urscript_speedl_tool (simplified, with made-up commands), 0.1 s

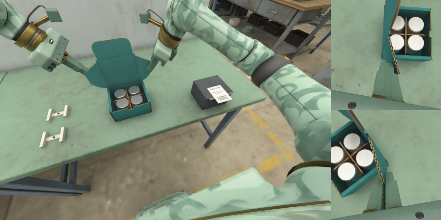R -56 282 404, -50 85 12, 13 -7 99, 3. L -269 259 348, 47 87 17, 19 8 -98, 0. Base. Head -20 54. Camera 421, 0 81 59, 100 0 0

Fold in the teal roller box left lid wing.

right: speedl(in_tool([-0.011, -0.095, -0.005, -0.92, 0.16, 1.23]), a=5)
right: rq_move(254)
left: speedl(in_tool([0.035, 0.079, 0.029, 0.00, 0.00, 0.00]), a=5)
left: rq_move(255)
set_base([0.000, 0.000, 0.00])
set_head([0.00, 0.00])
